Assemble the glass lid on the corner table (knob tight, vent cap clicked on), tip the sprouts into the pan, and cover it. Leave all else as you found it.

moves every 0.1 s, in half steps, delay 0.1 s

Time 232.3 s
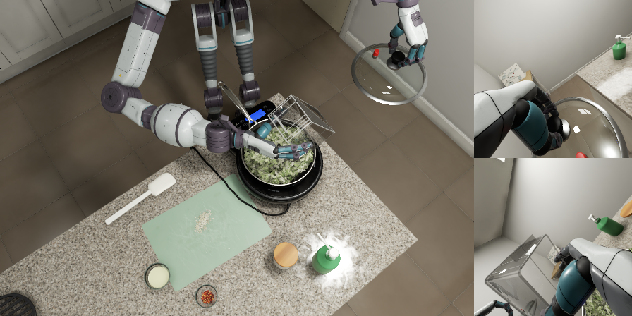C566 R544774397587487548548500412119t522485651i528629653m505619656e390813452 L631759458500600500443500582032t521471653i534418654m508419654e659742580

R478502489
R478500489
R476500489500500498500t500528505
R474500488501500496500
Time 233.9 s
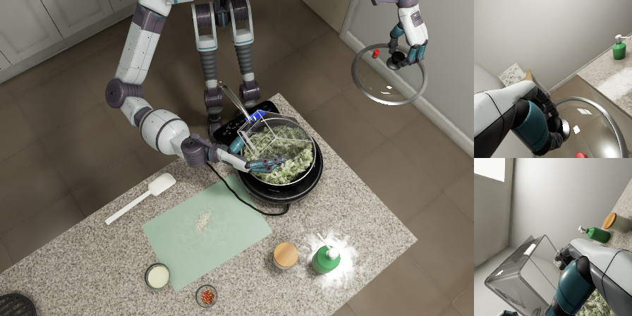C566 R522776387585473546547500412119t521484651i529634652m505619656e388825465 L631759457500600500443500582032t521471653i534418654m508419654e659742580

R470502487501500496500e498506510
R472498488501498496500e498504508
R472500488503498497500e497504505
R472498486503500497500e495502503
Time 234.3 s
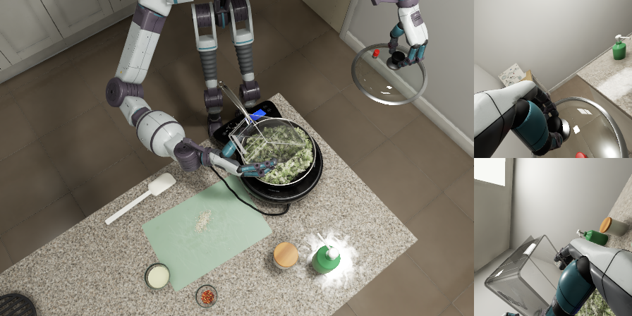C566 R516777384584471546548500412119t520484651i529631653m505619656e387826466 L631759457500600500443500582032t521471653i534418654m508419654e659742580

R474498486e495500505
R478496489e498498502
R481494492e496498501
R487488495e495494497
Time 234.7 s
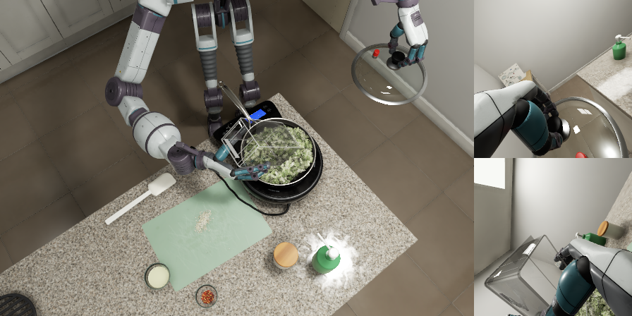C566 R511776381584470545548500412119t520484651i529631653m505619656e386826467 L631759457500600500443500582032t521471653i534418654m508419654e659742580

R491476496e492488492
R496464499498500500500e489480485
R498462500498500502500t502528505i498472506
R500470502
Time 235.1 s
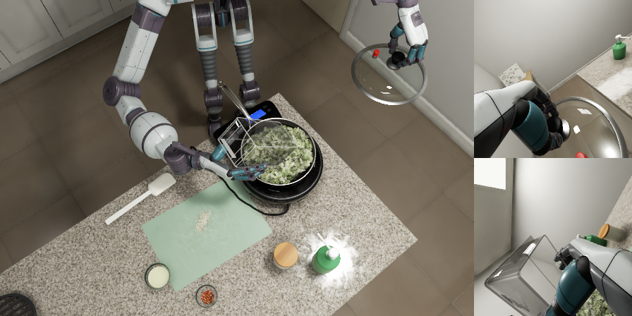C566 R509773380584470546548500412119t520484651i529631653m505619656e384824466 L631759457500600500443500582032t521471653i534418654m508419654e659742580

hold
hold
hold
hold
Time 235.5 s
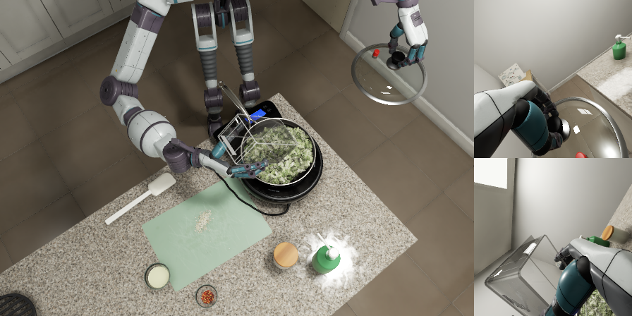C566 R509769380584471546548500412119t521484651i528632653m505619656e383821464 L631759458500600500443500582032t521471653i534418654m508419654e659742580

R507488506496500507500
R516474510493500515500
R527456516487500524500
R537454520485500530500
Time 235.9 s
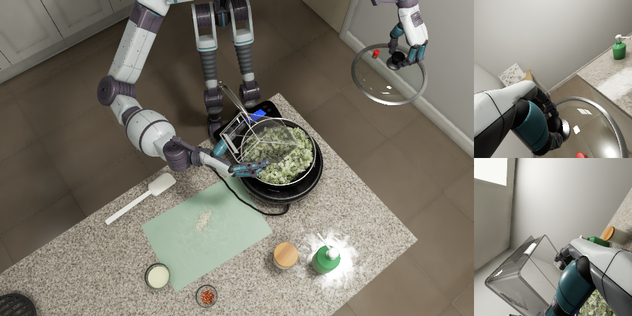C566 R511767381585476546548500412119t521484651i528632653m505619656e381817462 L631759457500600500443500582032t521471653i534418654m508419654e659742580

R538448523483500533500
R540450523483500533500
R540456525480500535500
R540464523480500535500e484390451
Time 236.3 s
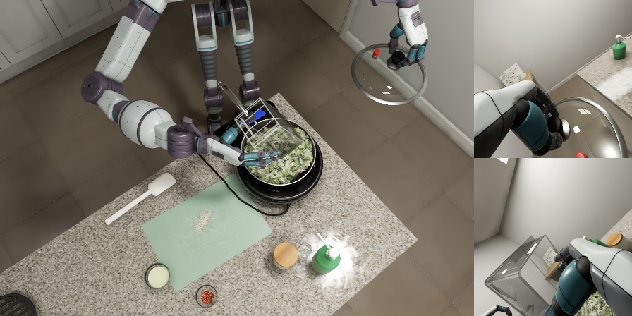C566 R519759385588499548548500412119t521484651i528632653m505619656e375798451 L631759457500600500443500582032t521471653i534418654m508419654e659742580

R540472523480500535500e493396456
R540478523480502535500e503406460
R542480525480502535500e512414462
R542480525481500533500e523420462
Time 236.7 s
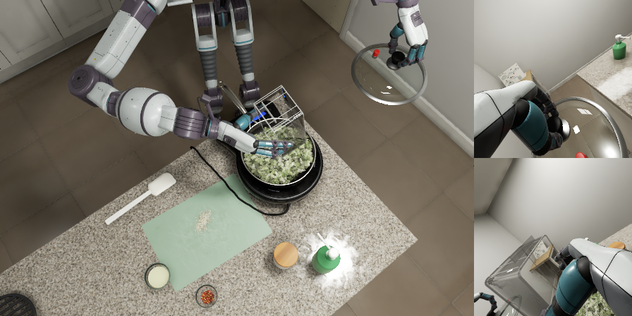C566 R527755390585526547548500412119t521484651i528632653m505619656e373778442 L631759457500600500443500582032t521471653i534418654m508419654e659742580

R543480526483500533500e531424462
R543482526482500535500e539428461
R542482524483500533500e545434463
R540482521483500529500e544440467
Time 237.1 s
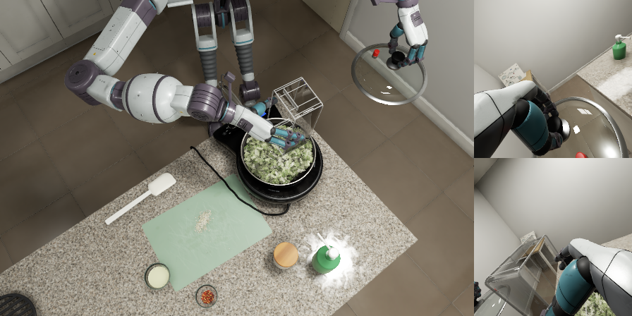C566 R536752395576551542548501412119t521484651i528632653m505619656e379763434 L631759457500600500443500582032t521471653i534418654m508419654e659742580

R531486517487500524500
R520488513490500516500
R507492506494500509500
hold
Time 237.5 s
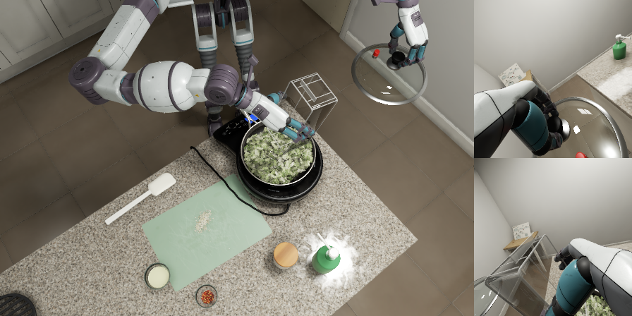C566 R543750398566566536548501412119t521484651i528632653m505619656e387753429 L631759458500600500443500582032t521471653i534418654m508419654e659742580

hold
R498498502
hold
hold
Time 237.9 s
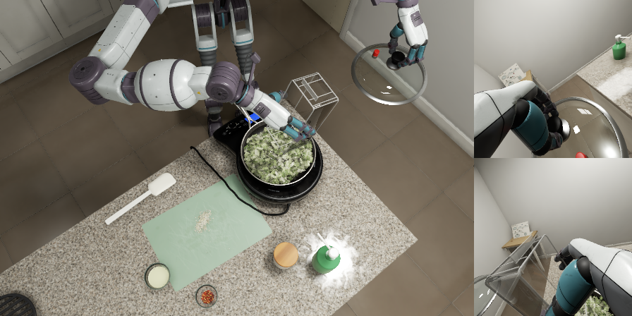C566 R543750398565568535548500412119t521484651i528632653m505619656e388752429 L631759457500600500443500582032t521471653i534418654m508419654e659742580

R498502502496500507500
R496506499490500516500
R494508499486500526500
R494512499483500531500
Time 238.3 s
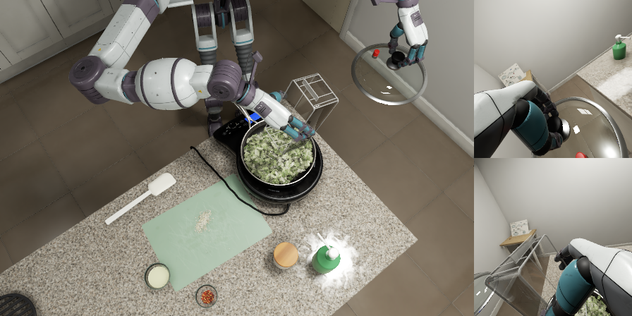C566 R542751398561572533548500412119t521484651i528632653m505619656e389750428 L631759457500600500443500582032t521471653i534418654m508419654e659742580

R494514499480500535500
R494514499480500537500e529448488
R493516496480500537500e533444489
R489514495480500537500e533444491
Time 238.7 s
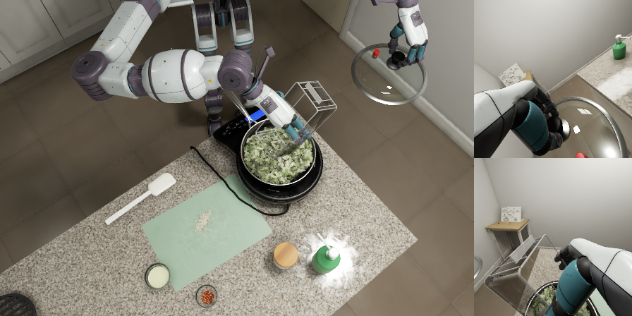C566 R540755397543587523548500412119t521484651i528632653m505619656e394742426 L631759457500600500443500582032t521471653i534418654m508419654e659742580

R476516487480500537500e522456495
R460514477480498537500e513460499
R439516462480496535500e490468506
R421516450481496533500t499528505i500471506e473474512
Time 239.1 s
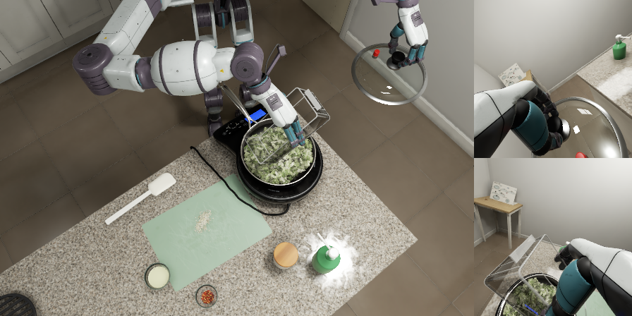C566 R535759394519598510548500412119t522484651i528632653m505619656e398733424 L631759458500600500443500582032t521471653i534418654m508419654e659742580

R410514442481496529500e462484516
R407512441484496525500e459490518
R405510440487496524500e453494520
R407510441487496522500e452492522 L496494499500502500500
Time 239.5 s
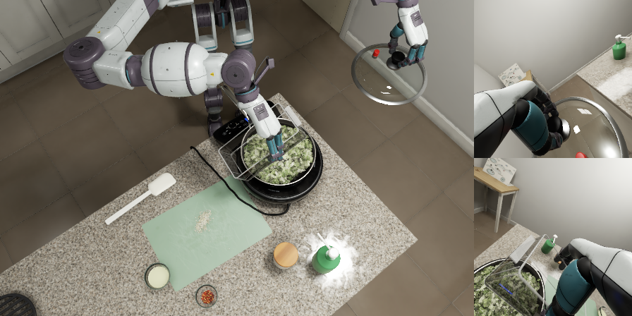C566 R517763382499600498551499414119t521484651i529630653m506619656e392729427 L631759457500600500443500582032t521471653i534418654m508419654e659742580

R407512441487496522500e456496521 L478496487500506500500
R407510441485496521500e454500523 L455494472500512500500
R405510438485496521500e458502522 L433496459500518500500
R405514438487496522500e458504522 L422494452500520500500
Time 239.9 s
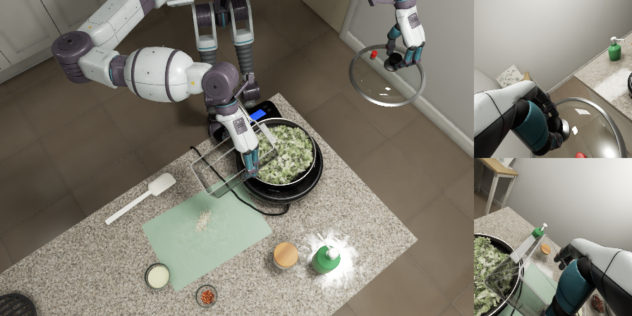C566 R498765369484598488554499416119t521484651i529630653m506619656e382728432 L627759455500600500447500585032t521471653i534418654m508419654e659740577

R405512438487496522500e460504522 L419494450500522500500
R405514440487496522500e462502522 L419494450500522500500
R407512441488496518500e462502524 L419494450500522500500
R407516441488496516500e460510524 L419496450500522502500e498468426
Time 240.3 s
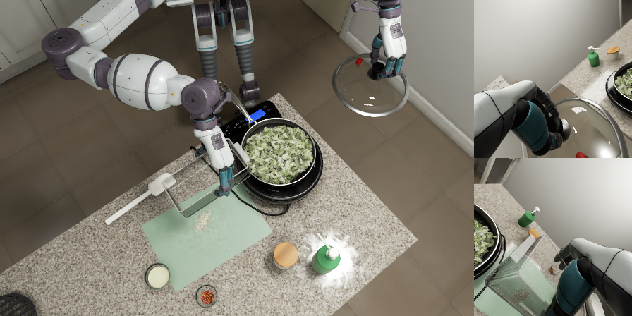C566 R478768356471593479556499417119t521484651i529630653m506619656e374729436 L611759445501600500460500592032t521471653i534418654m508419654e660732565

R405516440491496514500e462514524 L419494448500522502500e494472425
R403520440492496510500e462516524 L419496448500522502500e492472425
R403516438494494507500e461512526 L419492448498522500500e489462428
R403522440497494505500e466514525 L419494450498522500500e485466427
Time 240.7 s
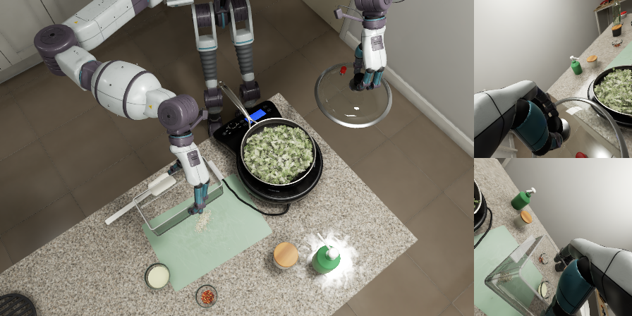C566 R459771343463588472559499419119t521484651i529630653m506619656e367732441 L595759434500600501475499597032t521471653i534418654m508419654e659725549

R403520440497494503500e469516522 L418494451498520502500e483466427
R403522440498496500500e473516521 L419496450500520502500e480470424
R403522438498496498500e475516519 L421498450500522502500e475470425
R405520438498494498500e483514513 L423496450500520500500
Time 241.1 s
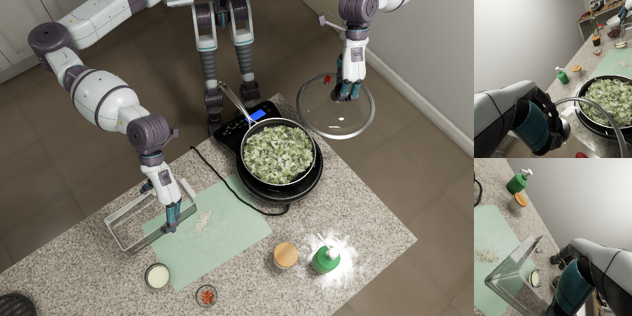C566 R439776330462587470562500421119t521484651i529630653m506619656e360735446 L579759424500600500489500599032t521471653i534418654m508419654e655718534

R403524440500494500500e488514510 L426498453498518500500
R405522440500494498500e493514505 L426500455498516502500
R405522440e498514502 L430504456500514502500
R405524440498496498500t500528505i500474506m499483499e503516495 L434506457500512502500
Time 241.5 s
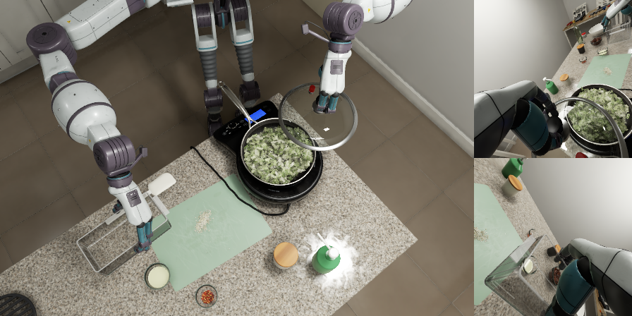C566 R420781317464588469565500424119t521484651i529630653m506619656e358737448 L563759414501600500502500600032t521471653i534418654m508419654e649713519

R403520438498494500500e508514493 L438502458498508500500
R405524440500494500500e518516483 L439508462498506500500
R407526441500494500500i500469507m500484499e525518479 L440510464500506500500
R414530444e530522474 L444508465t501470491i498518494m500513495
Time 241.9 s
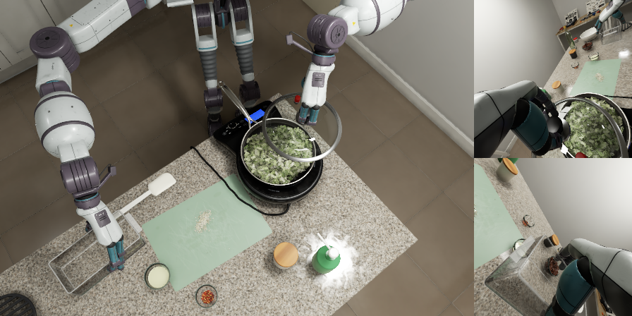C566 R400786305466588468568499426119t521484651i529634652m505618656e360741446 L550762405501600500509500600032t521471653i534418654m508419654e642710505

R432548456498498500500e528528475 L448510466500502502500
R453564469498498500500e522532482 L450512468498502502500
R477572485e515532487 L457510474
R491572496e508532493 L463508480
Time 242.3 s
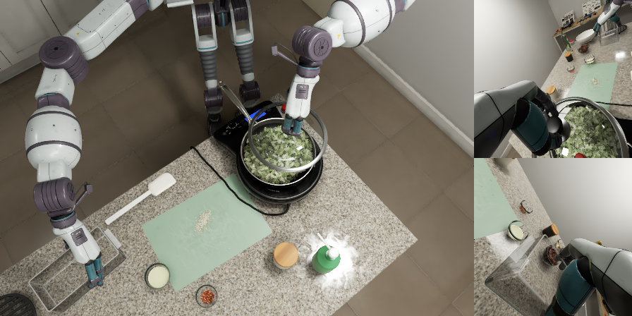C566 R386796295468589467569498428119t521484651i529632653m505618656e366746441 L539765398500600500511500599032t520471653i534418654m509419655e635709494

R500566502e502528500 L480498489
R501560504e502526498
R503544505e502520498
R503524503e502512498
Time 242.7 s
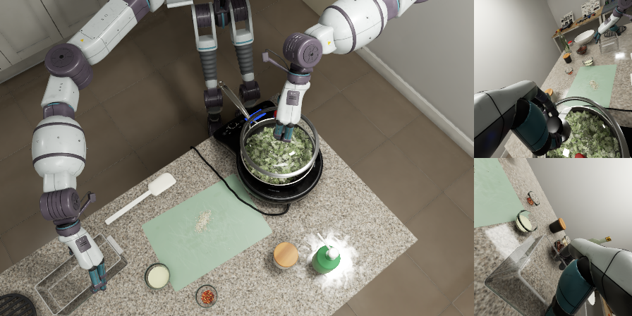C566 R384810294468589467569498428119t521484651i530632653m505618656e367752441 L534767395500600500512500599032t520471653i534418654m509419655e631709489

R502510502e500506498
Re500502498
hold
hold
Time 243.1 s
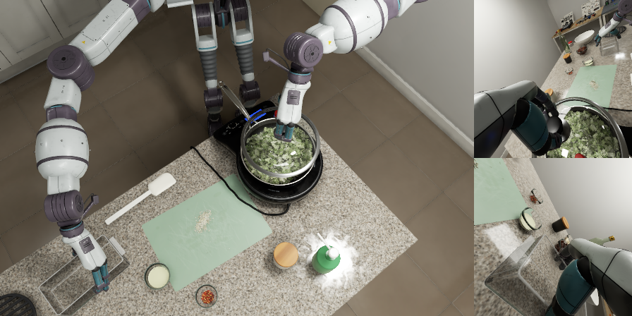C566 R384814294468589467570498428119t521484651i530632653m505618656e367754441 L534767395500600500512500599032t520471653i534418654m509419655e632709490

Lt503470491i497518494
hold
hold
L502494502
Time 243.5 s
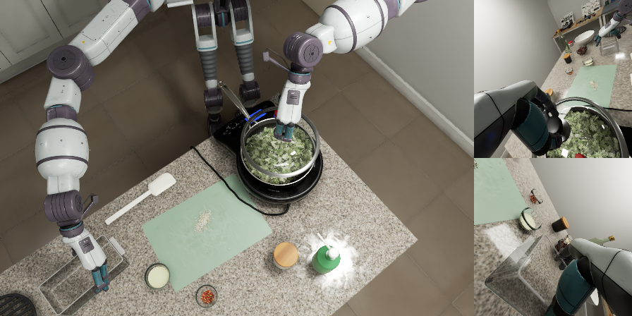C566 R384814294468589467570498428119t521484651i530632653m505618656e367754441 L534766395500600500512500599032t520471653i534418654m509419655e632708490

hold
hold
hold
R500506502
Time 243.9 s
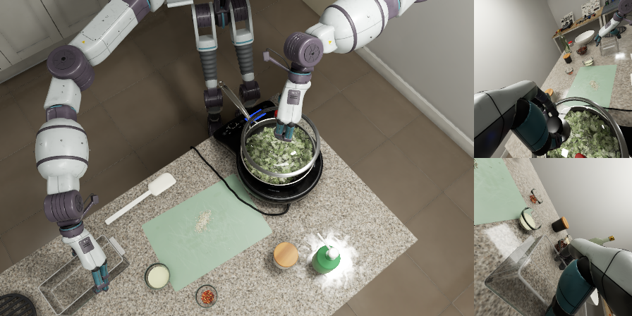C566 R384814294468589467570498428119t521484651i530632653m505618656e367754441 L535766395500600500512500599032t520471653i534418654m509419655e632708490

R500514502
R502518502
R502514500 Lt504470491
R500508500
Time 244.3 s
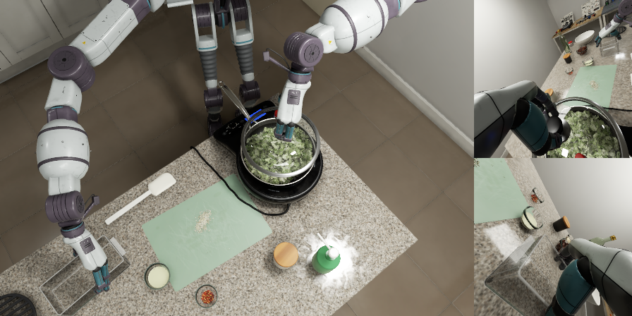C566 R384816294468589467569498428119t521484651i530632653m505618656e367755441 L535766395500600500512500599032t520471653i534418654m509419655e632708490

hold
hold
hold
hold
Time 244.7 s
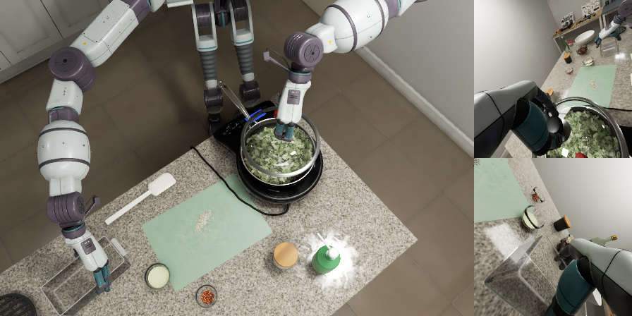C566 R385817294468589466569498428119t521484651i529632653m505618656e368756440 L535766395500600500512500599032t521471653i534418654m509419655e632708490

R500504502t500514503i499485504m501492500 L500514502
R500506502t499500500i500499500m500499500 L498534502
R500506500502500500500t500499500i500501500m500501500 L498544502
L498536498
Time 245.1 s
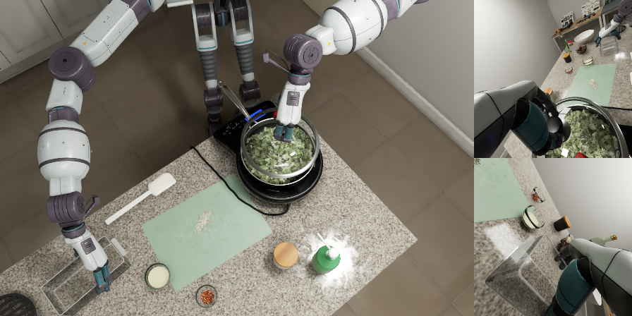C566 R384818294468588466569498428119t521484651i529633652m505620656e367756441 L534770395500600500512500599032t521471653i534418654m509419655e632710489

Rt500500501i501500500 L500530498
Rt500502501m500501500 L500526500
Rt500501500i501503497m500505500 L500520502498500500500
Rt501500499i501507494m500514497 L498516502
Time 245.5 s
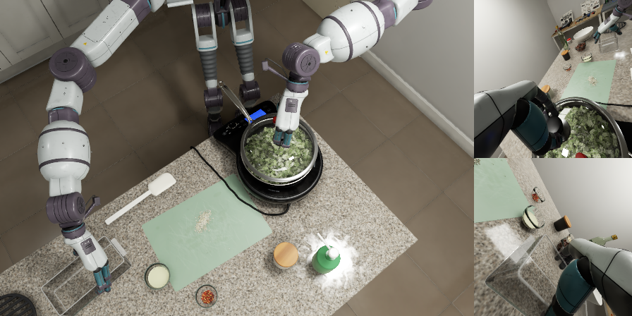C566 R384818294468589467569498428119t521477649i529635651m505621656e368756440 L534778395500600500512500599032t521471653i534418654m509419655e632714488

R500502500t501497497i501511491m501517494 L500512500
Rt500493494i500511492m501515492 L500508498
Rt500493494i500509493m501511492 L500506500
Rt500496497i500504497m500506495 L500506502e500498500
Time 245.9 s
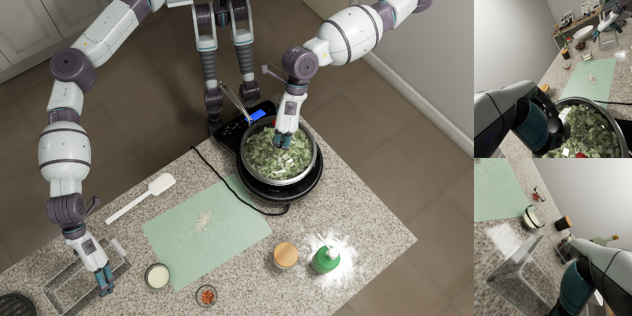C566 R385818294468589467570499428119t522475646i530645643m506639650e368756440 L534781395500600499512501599032t521471653i534418654m509419655e633716488

Ri500501500 L500506502e498496500
Ri500498502 L500506502
Rt500501500i500497503
hold
